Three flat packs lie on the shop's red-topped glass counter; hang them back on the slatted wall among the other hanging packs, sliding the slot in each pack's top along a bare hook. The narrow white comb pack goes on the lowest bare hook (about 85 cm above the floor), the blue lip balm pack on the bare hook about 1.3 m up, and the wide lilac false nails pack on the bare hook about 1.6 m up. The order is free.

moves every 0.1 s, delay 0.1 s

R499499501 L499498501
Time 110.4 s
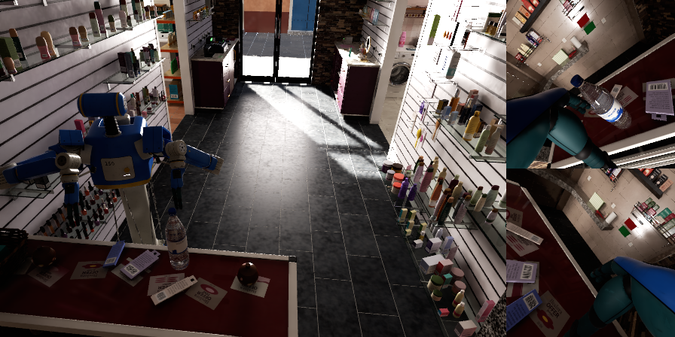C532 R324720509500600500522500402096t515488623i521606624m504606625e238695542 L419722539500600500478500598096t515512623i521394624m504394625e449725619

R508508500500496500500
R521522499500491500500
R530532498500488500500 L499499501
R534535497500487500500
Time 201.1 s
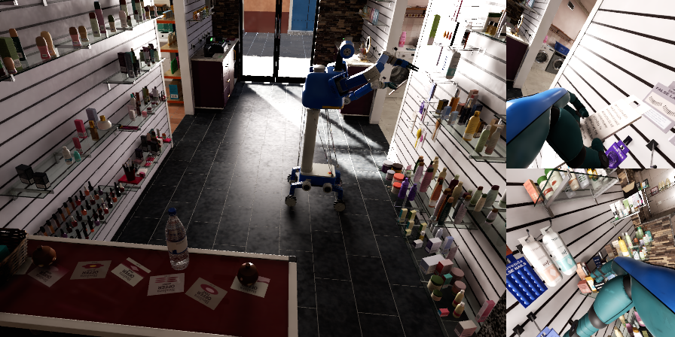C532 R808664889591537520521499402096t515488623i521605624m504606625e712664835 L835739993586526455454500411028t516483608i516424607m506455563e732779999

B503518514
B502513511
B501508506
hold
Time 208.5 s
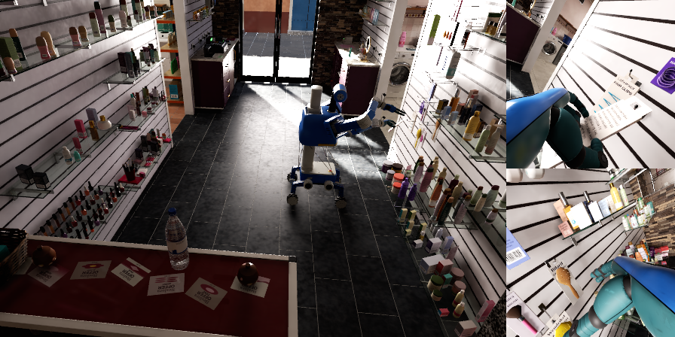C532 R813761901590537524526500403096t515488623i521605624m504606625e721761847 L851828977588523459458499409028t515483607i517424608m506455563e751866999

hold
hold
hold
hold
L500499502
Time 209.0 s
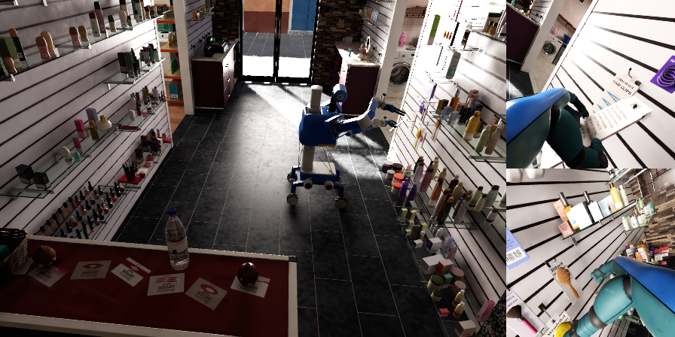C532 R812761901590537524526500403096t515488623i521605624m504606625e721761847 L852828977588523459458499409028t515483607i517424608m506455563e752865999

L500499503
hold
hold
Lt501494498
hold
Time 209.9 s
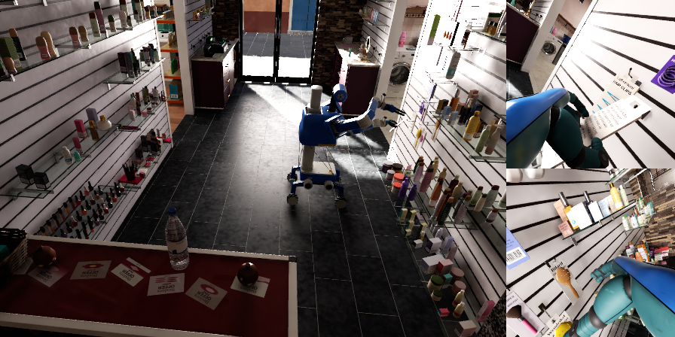C532 R812761901590537524526500403096t515488623i521605624m504606625e721761847 L853828977588523459458499409028t516482607i517424608m506455563e752864999

L507499500
L507501500
L506502501
L505502501
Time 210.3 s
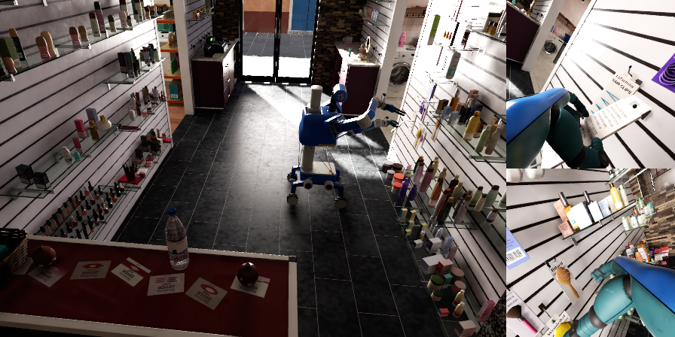C532 R812761901590537524526500403096t515488623i521605624m504606625e721761847 L857829977589524460459498409028t516482607i517424608m506455563e754863999

L505503500
L504503499500500499500
L504503499499499498500
L505504499499498498500
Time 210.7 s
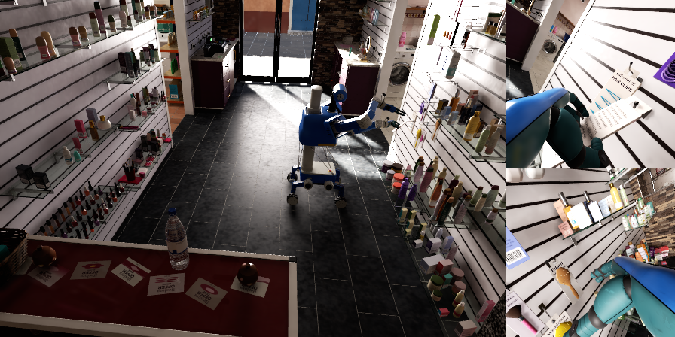C532 R812761901590537524526500403096t515488623i521605624m504606625e721761847 L859830976589523460459498409028t516482607i517424608m506455563e754863999

L505504498499498497500
L506504498498498495500
L507504498497497494500
L508503498497497495500
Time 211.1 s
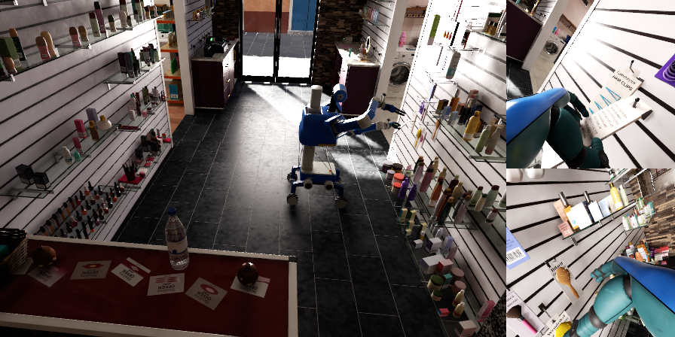C532 R812761901590537524526500403096t515488623i521605624m504606625e721761847 L862833976591518462462499408028t516482607i517424608m506455563e754863999

L509502497498497495500
L510502496498496495500
L510503497498495495500
L510502497498495495500
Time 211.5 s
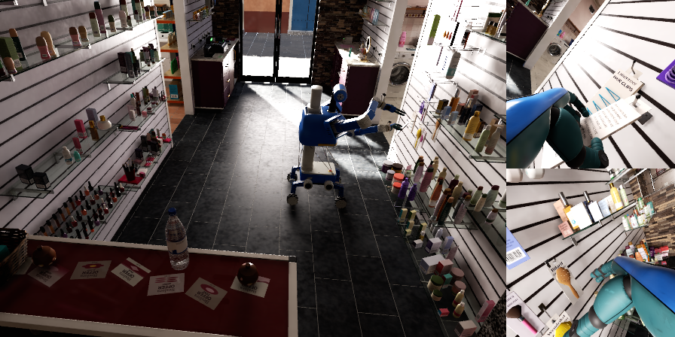C532 R812761901590537524526500403096t515488623i521605624m504606625e721761847 L867834974594509467467498405028t516482607i517424608m506455563e755861999

L511502496499495495500
L511502496499495495500
L510502497498496495500
L510502497498496495500
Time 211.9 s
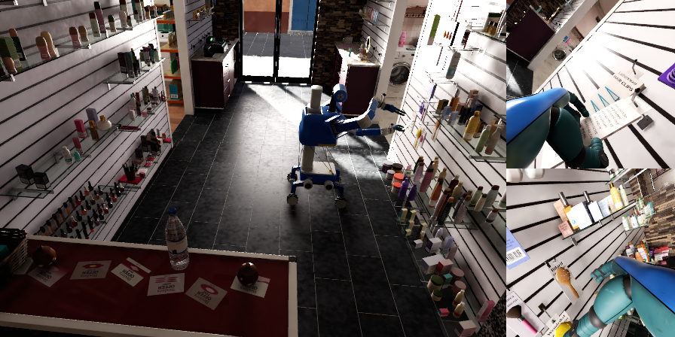C532 R812761901590537524526500403096t515488623i521605624m504606625e721761847 L872835973596502474474499404028t516482607i517424608m506455563e757859999

L511501497498495495500
L511501497498495495500e507487481
L508502498499496496500e504490482
L503501499e501495490
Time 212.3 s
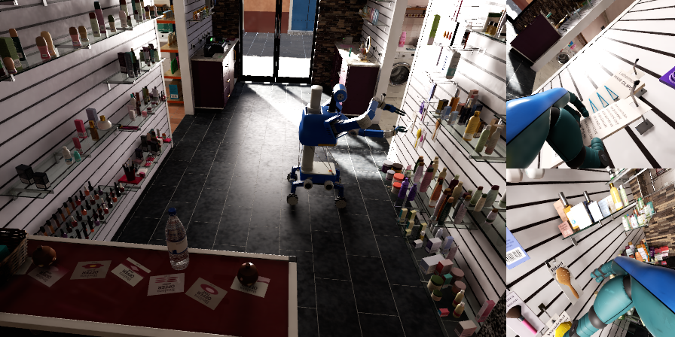C532 R812761901590537524526500403096t515488623i521605624m504606625e721761847 L877836971598494480480498402028t516482607i517424608m506455563e760854999

L500499501
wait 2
Lt500497500i500504499
Lt500499500i500501500
Lt500502500i500498500
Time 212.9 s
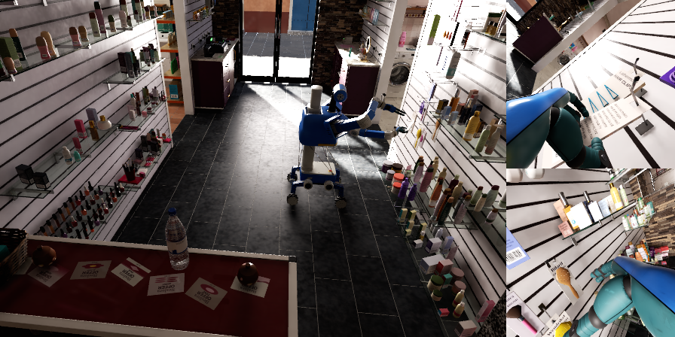C532 R812761901590537524526500403096t515488623i521605624m504606625e721761847 L878837971598492482482498402028t517482607i517424608m506455563e760853999

Lt499504503i499495503
Lt499508507i499492507m500501502
Lt499506506i499494506m500501506
Lm500502507
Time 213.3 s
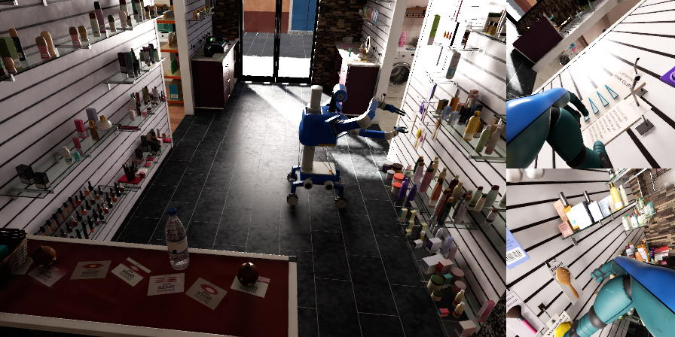C532 R812761901590537524526500403096t515488623i521605624m504606625e721761847 L878837971598492482482498402038t516489613i515416614m506456565e760853999

Li500500501m500501507
Lm500500506
Li500501500
hold
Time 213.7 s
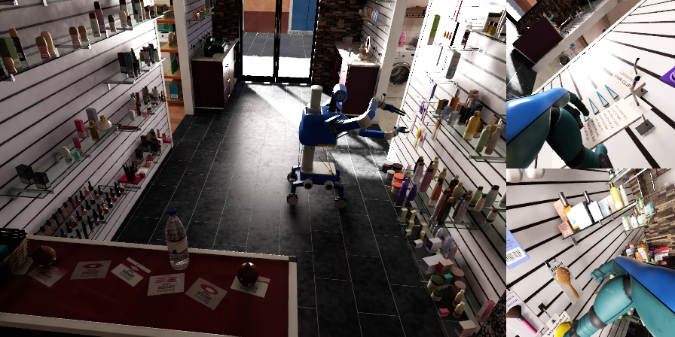C532 R812761901590537524526500403096t515488623i521605624m504606625e721761847 L878837971598492482482498402038t516490614i515416615m506457572e760853999

Lm500500501
L491498501m500500501
L474498503
L460498505
